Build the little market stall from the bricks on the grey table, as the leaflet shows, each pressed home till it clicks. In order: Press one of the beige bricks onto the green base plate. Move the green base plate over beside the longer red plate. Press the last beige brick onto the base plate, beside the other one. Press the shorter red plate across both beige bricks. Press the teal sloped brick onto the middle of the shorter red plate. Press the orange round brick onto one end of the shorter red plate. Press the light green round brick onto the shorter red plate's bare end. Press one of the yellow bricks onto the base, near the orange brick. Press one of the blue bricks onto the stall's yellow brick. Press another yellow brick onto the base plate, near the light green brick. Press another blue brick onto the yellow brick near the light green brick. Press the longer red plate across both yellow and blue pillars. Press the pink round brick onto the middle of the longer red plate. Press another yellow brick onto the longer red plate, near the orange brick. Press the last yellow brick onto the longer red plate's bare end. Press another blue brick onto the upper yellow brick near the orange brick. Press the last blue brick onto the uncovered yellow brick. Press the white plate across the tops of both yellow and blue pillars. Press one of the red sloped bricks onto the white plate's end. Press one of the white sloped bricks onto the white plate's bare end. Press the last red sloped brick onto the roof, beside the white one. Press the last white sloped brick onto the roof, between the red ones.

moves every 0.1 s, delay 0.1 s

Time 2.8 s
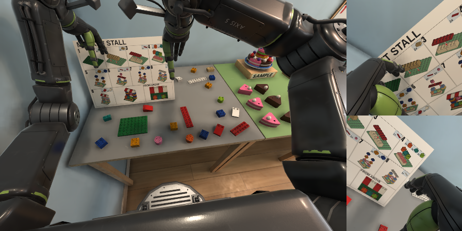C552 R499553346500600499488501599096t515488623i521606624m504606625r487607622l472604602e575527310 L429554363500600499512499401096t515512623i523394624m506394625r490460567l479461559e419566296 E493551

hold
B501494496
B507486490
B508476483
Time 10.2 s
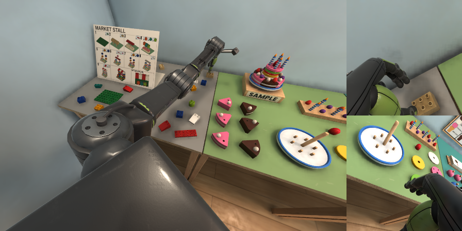C552 R626592238500600500556500583096t515488623i521606624m504606625r487607622l472604602e604553142 L562600430503599516480516403041t515482624i524425625m507425625r490460566l479461559e506568341 E549551

hold
R499498500
hold
hold
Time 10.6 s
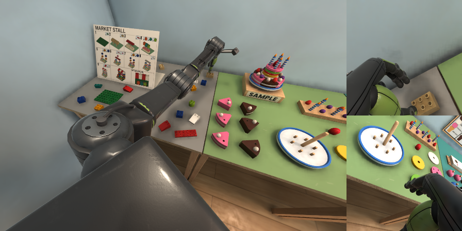C552 R626592238500600500556500583096t515488623i521606624m504606625r487607622l472604602e604553142 L562600430503599516480516403041t515482624i524425625m507425625r490460566l479461559e506569341 E549551

hold
L501503495500501499500
L504508491499502499500
L504515491
L503518493500501500500
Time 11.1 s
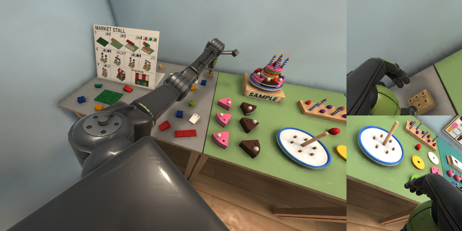C552 R626592238500600500556500583096t515488623i521606624m504606625r487607622l472604602e604553142 L563603428504599515478515404041t515482624i524425625m507425625r490460566l479461559e505573341 E549551

L501518496
L500513499
hold
L499501499
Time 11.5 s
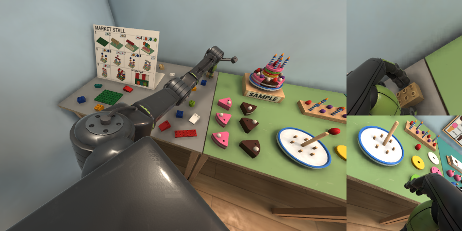C552 R626592238500600500556500583096t515488623i521606624m504606625r487607622l472604602e604553142 L564610427504599515478516404041t515482624i524425625m507425625r490460566l479461559e505576340 E549551

hold
hold
Lt500495500i500506500m500506500
Lt500489500i500512500m500512500
Lt500489500i500512500m499512500
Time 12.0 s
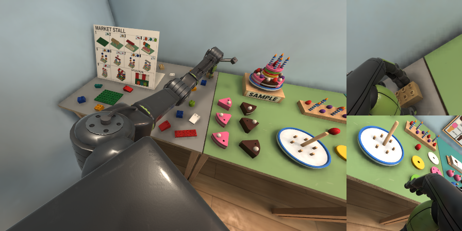C552 R626592238500600500556500583096t515488623i521606624m504606625r487607622l472604602e604553142 L564610427504599515478515404036t515479624i524428626m507428625r490460566l479461559e505576340 E549551

Lt500491500i500506500m499506500
Lt501493498i499504498m499503498
Lt502478493i498510496m500510495r500500498l500499498
Lt504465485i497518493m499517491r500500497l501500497
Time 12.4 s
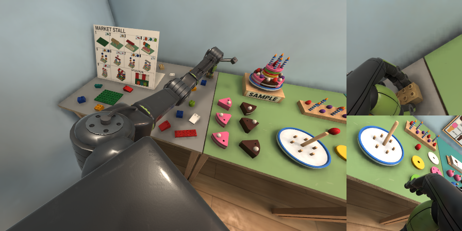C552 R626592238500600500556500583096t515488623i521606624m504606625r487607622l472604602e604553142 L564610427504599515478516404028t515476625i524433626m506433626r490460566l479461559e505576340 E549551

Lt505462484i497519494m499518492l501500497
Lt505462484i497520493m499519492r500500497l501500498
Lr500500497l500500498
Lt504463484i498521493l500500498
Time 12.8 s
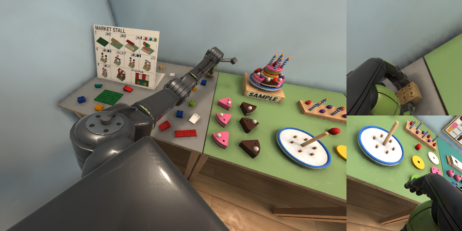C552 R626592238500600500556500583096t515488623i521606624m504606625r487607622l472604602e604553142 L564610426504599515478515404025t515474624i523433625m506433625r490460562l479461556e505576340 E549551

Lr500500497l500500498
hold
Lr500499497l500499498
Le496497503
Le493494507
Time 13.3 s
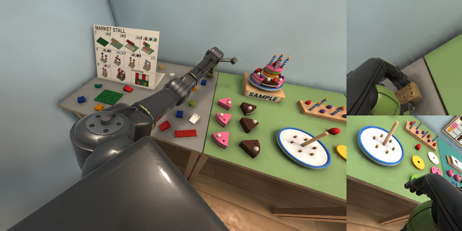C552 R626592238500600500556500583096t515488623i521606624m504606625r487607622l472604602e604553142 L564610426504599515478516404025t515474624i523433625m506433625r490460558l479460553e504576340 E549551

Lr500499498l500499499
Le493494506
L499499500
Lt504463484r499498499l500499499e494493505
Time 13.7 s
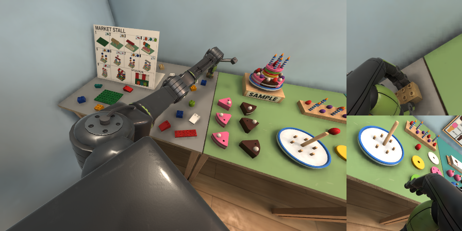C552 R626592238500600500556500583096t515488623i521606624m504606625r487607622l472604602e604553142 L564610427504599515478516404025t515474624i523434625m506433625r490459556l478459552e501574343 E549551

hold
hold
hold
L498488499
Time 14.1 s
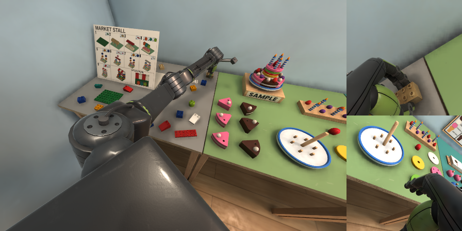C552 R626592238500600500556500583096t515488623i521606624m504606625r487607622l472604602e604553142 L564610427504599515478516404025t515474624i523434625m506433625r490457556l478458551e500572343 E549551

L496477497
L485476490e475503509
L473483482500501500500
L463490476
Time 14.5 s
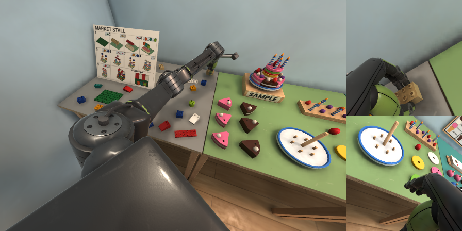C552 R626592238500600501556500583096t515488623i521606624m504606625r487607622l472604602e603553142 L559602424504599516478516404025t515474624i523434625m506433625r490457556l478458551e490575347 E549551

L457494472
R499499499 L454496470499501500500
L454496469
L454496468499501500500e443500497
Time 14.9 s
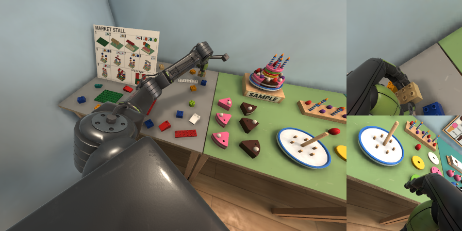C552 R626592238500600500556500583096t515488623i521606624m504606625r487607622l472604602e604553142 L541600412504599516476516404025t515474624i523434625m506433625r490457556l478458551e466581347 E549551

L454496468
L453496470499501500500
L452497471
L455497473499501500500
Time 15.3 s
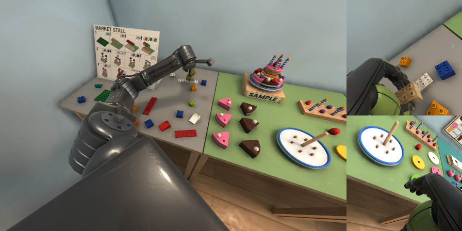C552 R626592238500600500556500583096t515488623i521606624m504606625r487607622l472604602e604553142 L524599400504599516475516404025t515474624i523434625m506433625r490457556l478458551e447579345 E549551

L459497477
L462497480499501500500
L466497482e463414479
L467497483500501501500e473418474
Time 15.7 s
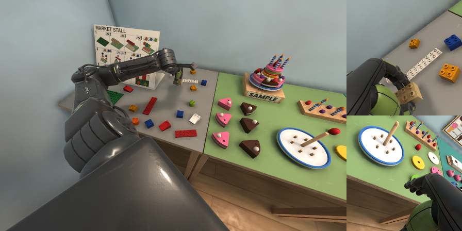C552 R626592238500600500556500583096t515488623i521606624m504606625r487607622l472604602e604553142 L506598390505599515474516405025t515474624i523434625m506433625r490457556l478458551e423559338 E549551

L464498484e479437469
L457499483499501500500e480445461
L450500482
L447499483
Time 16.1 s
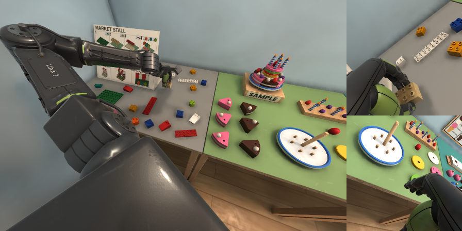C552 R626591238500600500556500583096t515488623i521606624m504606625r487607622l472604602e604553142 L487597381504599515473516405025t515474624i523434625m506433625r490457556l478458551e411523319 E549551

L447500485
L447501487499501500500t503463484
L448501489
L447501491500501501500
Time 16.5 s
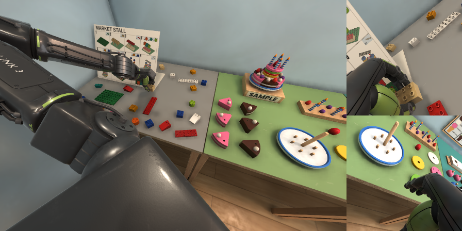C552 R626591238500600501556499583096t515488623i521606624m504606625r487607622l472604602e604553142 L464597375505599515472516405025t514474624i523434625m506433625r490457556l478458551e406512299 E549551

L447501491500501501500
L447501491
L448501492
L448502492499501500500
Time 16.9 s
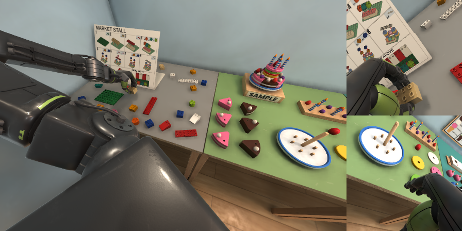C552 R626591238500600501556499583096t515488623i521606624m504606625r487607622l472604602e604553143 L440598371505599515471516406025t513474624i523434625m506433625r490457556l478458551e406506287 E549551

R501500501 L447502492
L447501491500501501500
L448501491
L452503492
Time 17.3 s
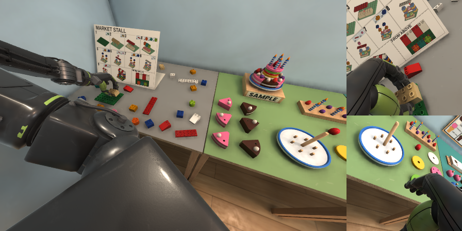C552 R626591238500600501556499583096t515488623i521606624m504606625r487607622l472604602e604553143 L416598367505599515470516406025t513474624i523434625m506433625r490457556l478458551e408503284 E549551

L458506494499501500500
L475513497
L490516499
L498510500
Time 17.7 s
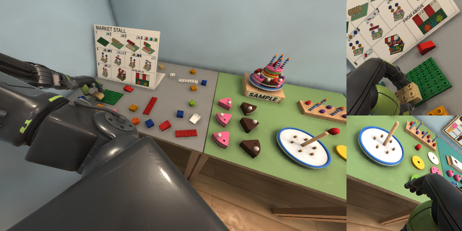C552 R626591238500600501556499583096t515488623i521606624m504606625r487607622l472604602e605553143 L402603364506599514469515406025t513474624i523434625m506433625r490457556l478458551e405508285 E549551

L501502500
hold
hold
hold
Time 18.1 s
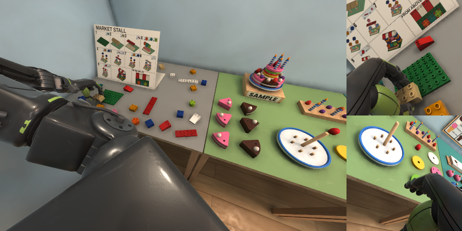C552 R626591238500600501556499583096t515488623i521606624m504606625r487607622l472604602e605553143 L401604364505599514469515406025t513474624i523434625m506433625r490457556l478458551e405508285 E549551

hold
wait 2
L501496505499499500500
L501494509498498500500t505462484i498520493
L502498510498498500500
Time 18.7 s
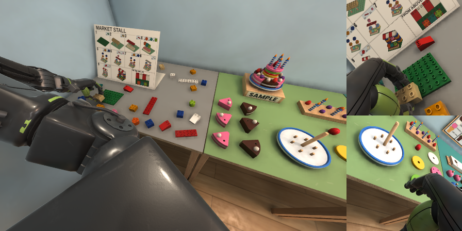C552 R626591238500600501556499583096t515488623i521606624m504606625r487607622l472604602e605553143 L401604365505599514470515406025t513474624i523434625m506433625r490457556l478458551e405508286 E549551

L502503508498498500500
hold
L501500502
hold
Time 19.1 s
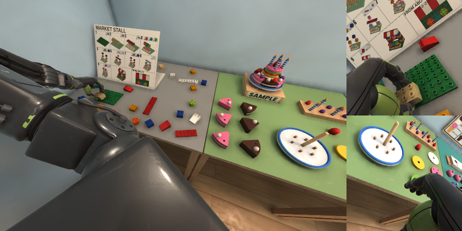C552 R626591238500600500556499583096t515488623i521606624m504606625r487607622l472604602e605553143 L401604368505599511472512405025t513474624i524434625m506433625r490457556l478458551e407507290 E549551

hold
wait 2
L501502500
L500504499500499499500
L500503500t506462483
